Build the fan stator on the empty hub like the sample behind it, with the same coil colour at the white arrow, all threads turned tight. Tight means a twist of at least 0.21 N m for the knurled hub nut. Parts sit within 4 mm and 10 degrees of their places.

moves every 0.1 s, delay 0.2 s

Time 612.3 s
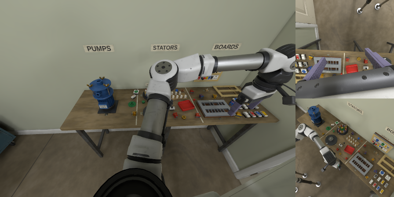C543 R603586326501600500405500468110e515545329

hold
B501499499
B502495498
B504490495
B506485493
B508480490
B509476488
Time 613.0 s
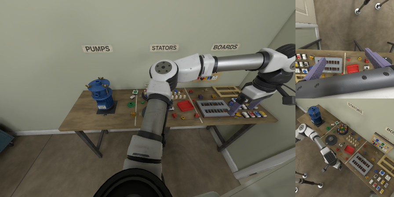C543 R603586326501600500405500468110e516545330

B511472486
B512468484
B513465483
B514463482
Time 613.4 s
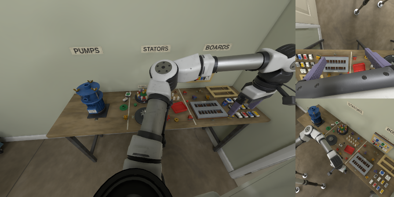C543 R603586326501600500405500468110e515545329

B515461480
B516459479
B517457479
B517457479
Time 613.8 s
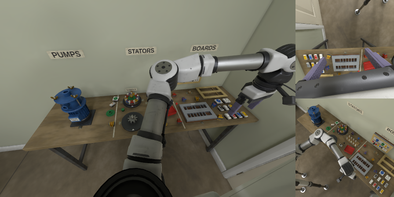C543 R603586326501600500405500468110e518545330

B516457479
B516458479
B516459479
B515461480
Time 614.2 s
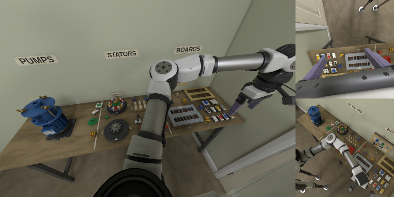C543 R603586326500600500405500468110e518545330

B514463482
B513466484
B512469485
B510473486
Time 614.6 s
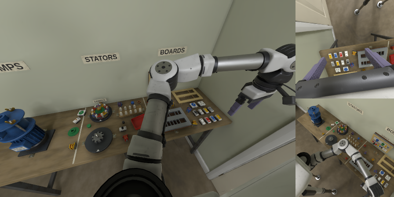C543 R603586326500600500405500468110e515545329

B509477488
B507482491
B506487494
B504491496
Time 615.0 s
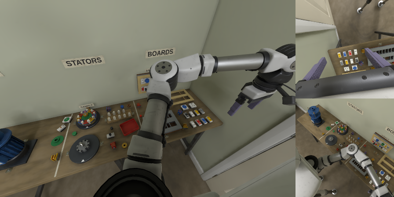C543 R603586326500600500405500468110e514545329

hold
hold
hold
hold
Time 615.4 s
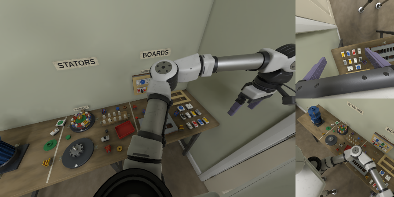C543 R603587326500600500405500468110e514545328

hold
hold
hold
R495505502500497500460
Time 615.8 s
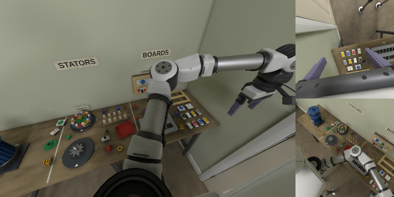C543 R603586326500600500405500468110e515545329

R490511505500493500460
R482520509500487500460
R474529511500481500460
R467536514500476500460
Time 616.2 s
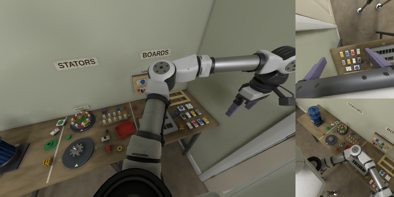C543 R601589327500600500407500463105e512546329

R462540516500474500460
R460543517500473500468
R460543518500472500500
R461543518500472500500
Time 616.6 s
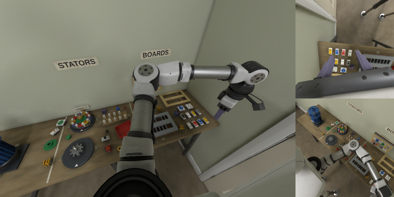C543 R585606334500600500428500430044e493552333

R461543517500472500500
R462543516500473500500
R464542516500475500500
R470538513500479500500
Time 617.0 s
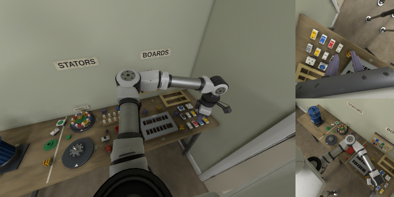C543 R570623340501600500459500409034e480557333

R478533509500484501500
R487524505500491501500
R494515503500496500500
R498506501
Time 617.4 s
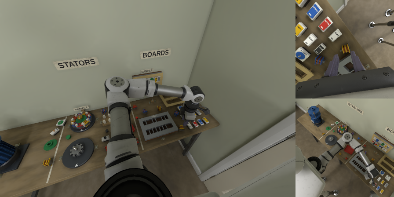C543 R557640346500600500490500400034e470563332

R499502500
R500500500500500500500
hold
R501500499
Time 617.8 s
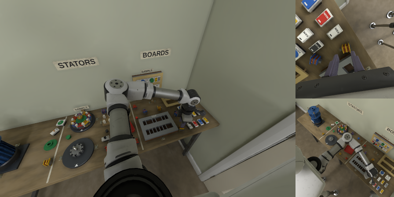C543 R555644347500600500494500400034e469565332

R503503496
R505507494500499500500
R504511496
R502513499
R500513501
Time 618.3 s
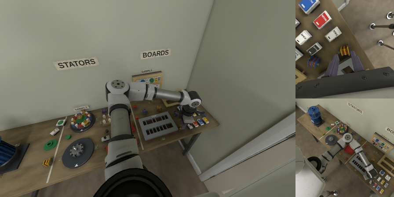C543 R557646345500600500495500400034e470566332

R500511500
R500506500
R500502500
hold
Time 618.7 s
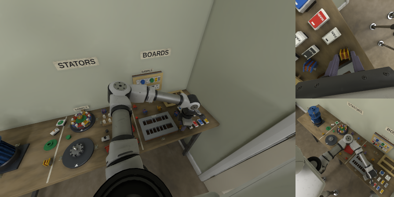C543 R557651345500600500495500400034e471569333

hold
R500500500500500500466
hold
hold
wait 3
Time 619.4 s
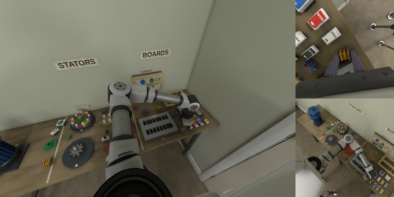C543 R557651345500600500495500400032e471569333

R500498500
R500492500
R500484500
R498474499
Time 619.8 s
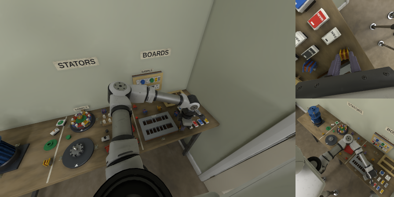C543 R557651345500600500495500400024e471569333

R494465498500499500500
R484464496500496500500
R472469492500494500500
R458480489499491500500
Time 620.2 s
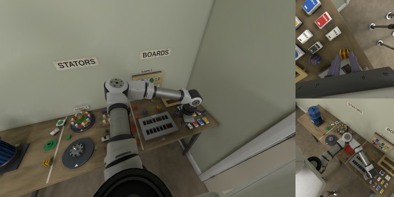C543 R555638344500600500496500400024e466561330

R448491485499489500500
R443498483500488500500
R441499482500487500500
R440500482499487501500
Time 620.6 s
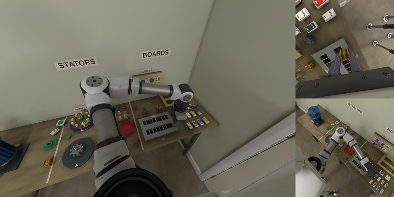C543 R539631340500600500508500400024e451556322

R440500483499487501500
R440500483500487500500
R440500482500487500500
R440500482499487500500e464501436
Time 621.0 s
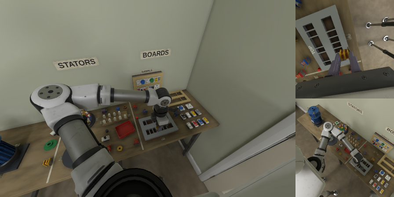C543 R513631331500600500528500404024e429553303

R440500483499487501500e469502434
R440500483500488501500
R440500482500488501500
R440500482500487500500
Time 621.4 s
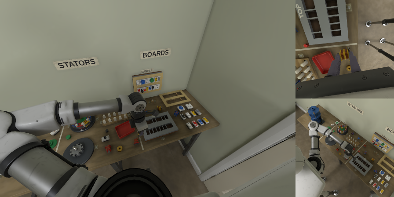C543 R487631323501600500546500411024e413553274

R440500482500487500500
R440500482499487501500
R440500482499487501500
R440500483500487500500
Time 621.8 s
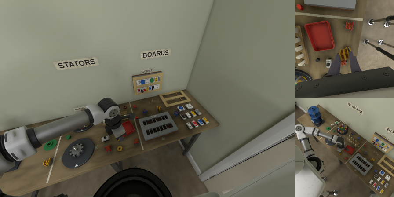C543 R461631315501600500562500422024e409554243

R440500483500487500500
R441501483500488501500
R446503484500488501500
R456506487500490501500
